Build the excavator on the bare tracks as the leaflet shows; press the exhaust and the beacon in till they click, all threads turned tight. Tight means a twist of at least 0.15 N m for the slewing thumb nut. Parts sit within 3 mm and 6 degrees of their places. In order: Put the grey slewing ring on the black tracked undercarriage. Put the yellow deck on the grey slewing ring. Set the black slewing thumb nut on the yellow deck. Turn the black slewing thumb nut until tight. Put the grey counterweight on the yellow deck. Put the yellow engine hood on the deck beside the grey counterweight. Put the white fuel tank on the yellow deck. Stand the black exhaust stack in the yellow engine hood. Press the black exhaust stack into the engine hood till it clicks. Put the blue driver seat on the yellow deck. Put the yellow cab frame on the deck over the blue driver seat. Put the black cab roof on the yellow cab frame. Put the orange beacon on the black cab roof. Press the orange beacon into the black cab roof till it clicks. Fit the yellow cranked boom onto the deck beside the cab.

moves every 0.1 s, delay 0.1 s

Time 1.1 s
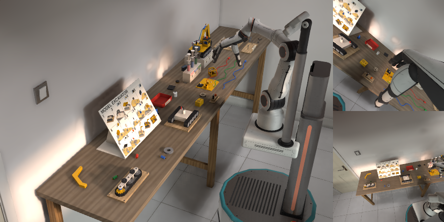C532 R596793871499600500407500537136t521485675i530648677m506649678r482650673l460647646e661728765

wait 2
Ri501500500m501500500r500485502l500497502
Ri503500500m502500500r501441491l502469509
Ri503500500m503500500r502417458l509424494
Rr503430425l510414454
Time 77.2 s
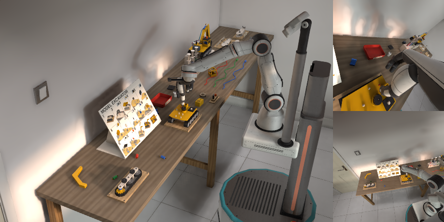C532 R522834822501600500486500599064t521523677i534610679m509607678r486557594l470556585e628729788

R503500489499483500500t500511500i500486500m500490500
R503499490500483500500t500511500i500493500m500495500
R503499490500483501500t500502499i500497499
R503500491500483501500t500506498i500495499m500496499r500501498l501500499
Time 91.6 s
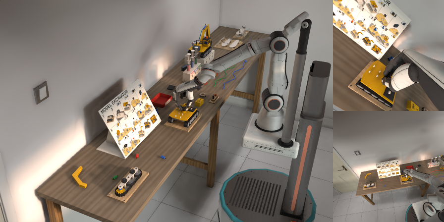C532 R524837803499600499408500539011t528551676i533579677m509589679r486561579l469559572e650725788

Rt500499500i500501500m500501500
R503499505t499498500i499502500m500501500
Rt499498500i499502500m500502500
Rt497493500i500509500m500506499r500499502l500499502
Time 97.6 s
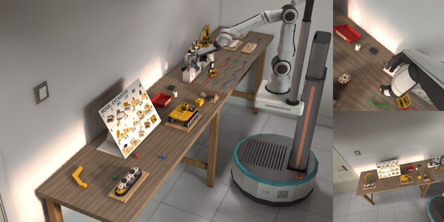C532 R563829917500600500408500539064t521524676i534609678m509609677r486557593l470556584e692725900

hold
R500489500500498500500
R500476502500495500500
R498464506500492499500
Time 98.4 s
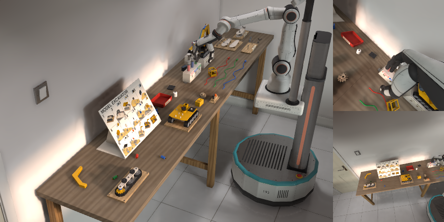C532 R561810922502600500403502524064t521524676i534609678m509609677r486557593l470556584e694725900

R481474541500485498500
R479484546500484498500
R479493547500484498500
R478497550500483498500
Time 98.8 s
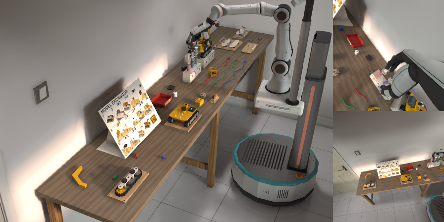C532 R553798938504600500400504501064t521524676i534609678m509609677r486557593l470556584e680726905

R478501549500483498500
R479506547501483499500
R479513546501483499500
R482523541501484499500
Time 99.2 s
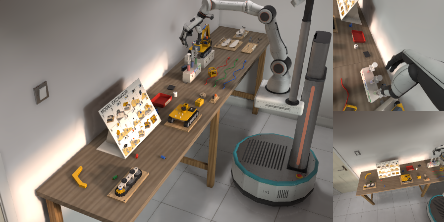C532 R543798960507600501404507474064t521524676i534609678m509609677r486557593l470556584e659733920

R484534537501484498500
R487542529501484498500
R490547522501484499500
R494549515501485499500
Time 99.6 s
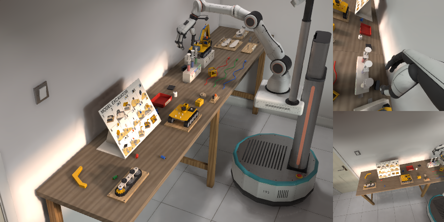C532 R537809974508600504412509454064t521524676i534609678m509609677r486557593l470556584e642748935

R496550511501486499500
R497551508501487499500
R498549505501488500500
R500540502501491500500
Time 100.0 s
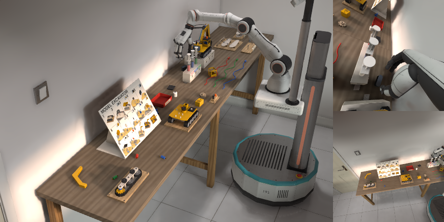C532 R534834981509599507427511433064t521524676i534609678m509609677r486557593l470556584e633762942

R501530500501494500500
R501515499
hold
hold
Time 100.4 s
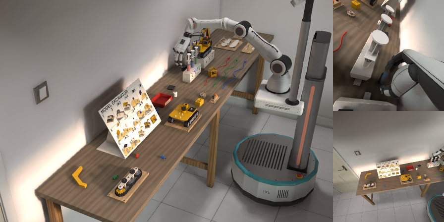C532 R533848982509599509434512426064t521524676i534609678m509609677r486557593l470556584e630767944

hold
hold
R500505500
R500512499
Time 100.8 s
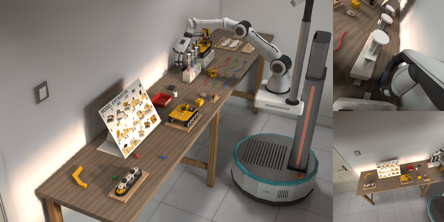C532 R533848982508599509433512426064t521524676i534609678m509609677r486557593l470556584e630767944

R501515499
R501512499
R501506500
hold
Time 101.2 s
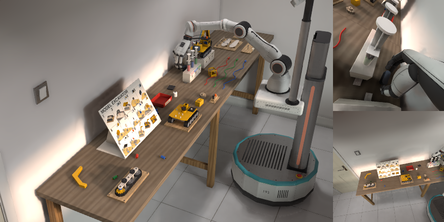C532 R533853982508599509433512427064t521524676i534609678m509609677r486557593l470556584e630768944

hold
Rt500503500i500498500m500498500
Rt500506500i500496500m500496500
Ri500496500
Rt500504500i500496500m500496500
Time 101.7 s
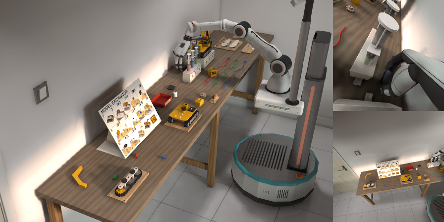C532 R533854982508599509433512427059t522527676i534607678m509607677r486557593l470556584e630768945

Rt500504500i500496500m500496500
Rt500499500i500496500m500496500
Ri500501500m500496500
Rt500506499i499498500m500499500r500500499
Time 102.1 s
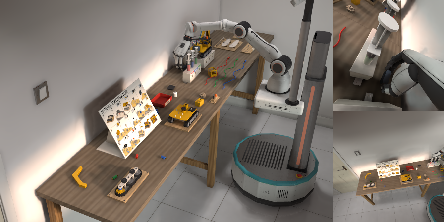C532 R533854982508599509433512427052t522529677i534603678m509603678r486557593l470556584e630768945

Rt501516497i499495499m500497499r500500496l501500497
Rt501521496i499492499m500494498
Rt501518497i499491499r500500496l501501496
Rt502517497i499489498m500492498r500500496l501501496
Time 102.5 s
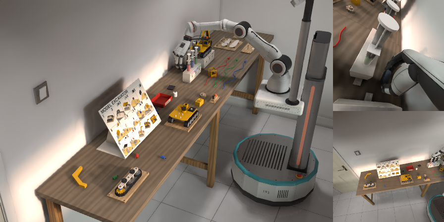C532 R533854982508599509433512427050t521532676i534604678m509602678r486557590l470556582e630768945

Rr500500496
Rr500501496l500501497
Rr500501496l500501497
R501498499
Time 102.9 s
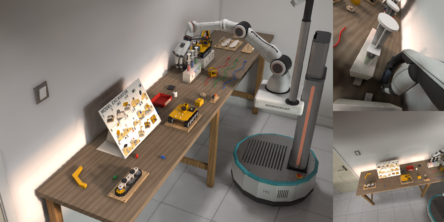C532 R533854982508599509433512427049t521532676i534603678m509601677r486557586l470557577e630768945

R502490499r499501496l500501497
R502480499
R504468498
R507460497r500502498l500501498
